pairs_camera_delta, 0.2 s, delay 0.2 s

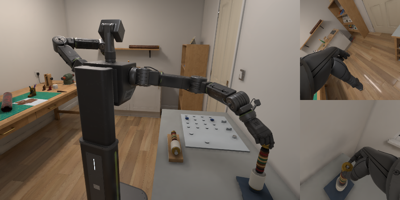R 468 177 690, 42 84 35, 15 31 -94, 17, tips 14 19 104, 13 59 105, 6 38 53, -9 36 47, -18 35 43. L -332 -293 1479, -2 95 31, -38 28 -88, 81, tips 13 10 103, 18 -89 104, 3 -89 105, -11 -90 102, -24 -88 86. Base. Camera 626, 2 -95 -31

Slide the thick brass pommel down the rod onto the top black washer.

R: position x=+0 y=+9 z=+3 grip=-15 thumb thumb_x=+1 thumb_y=+11 thumb_z=-2 index index_x=+2 index_y=-11 index_z=-3 middle middle_x=+0 middle_y=+0 middle_z=+0 ring ring_x=+0 ring_y=+0 ring_z=+0 little little_x=+0 little_y=+0 little_z=+0 | L: position x=+0 y=+0 z=+0 rotation rx=+0.0 ry=+0.0 rz=-0.1 | base forward=+0 left=+0 turn_left=+0.0
